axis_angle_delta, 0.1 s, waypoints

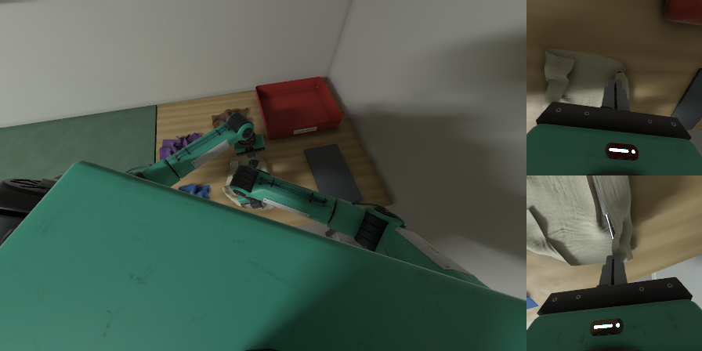R 374 112 44, 11 -20 -97, 40 -89 23, 2. L 556 199 43, 10 -19 -98, 41 -89 21, 2. Base. Head 18 62. Camera 116 21 779, 44 14 -88, 31 -95 0

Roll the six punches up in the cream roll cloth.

right position: -0.1 0.2 -0.5; rotation: 0.40 0.83 0.40 0.1; gripper: 0.3
left position: -0.1 0.2 -0.4; rotation: 0.91 0.35 0.22 1.1; gripper: 0.0
base: 0.0 0.0 0.0
head: -0.1 0.0
